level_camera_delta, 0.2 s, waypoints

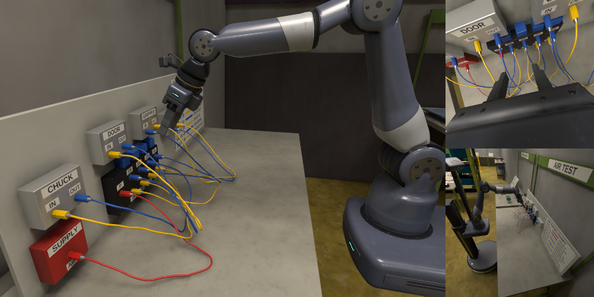R -141 196 652, -47 88 11, 22 0 97, 50. Base. Camera 458, 0 37 93, 100 0 0

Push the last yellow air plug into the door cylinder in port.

R570493549501500501500 B500500500
